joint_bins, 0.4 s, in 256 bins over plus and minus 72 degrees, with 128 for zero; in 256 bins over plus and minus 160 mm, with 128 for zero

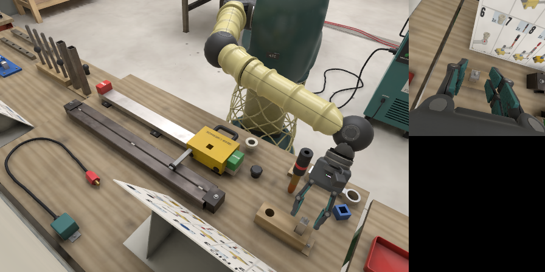R joints 98 -5 83 59 64 82 84, 965 231 976, 58 -18 -79, -29 -96 0, 48. Torso joints 556. Base. Camera 1385 93 1611, -66 -24 -71, -35 94 1

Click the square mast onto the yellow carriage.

125 127 126 122 127 124 125 109 128 128 128 128
